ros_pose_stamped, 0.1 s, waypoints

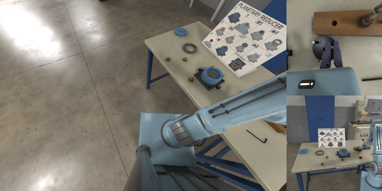R 226 -432 912, 46 -48 -75, -72 -69 -1, 7. Camera 2 188 1429, 43 3 -90, 6 -100 0
pose: {position: {x: 0.2259, y: -0.4323, z: 0.9124}, orientation: {x: 0.859, y: -0.368, z: 0.329, w: 0.138}}
gripper: {position: 0.0073}

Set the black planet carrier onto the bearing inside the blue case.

pose: {position: {x: 0.2281, y: -0.4310, z: 0.9304}, orientation: {x: 0.860, y: -0.366, z: 0.328, w: 0.137}}
gripper: {position: 0.0002}
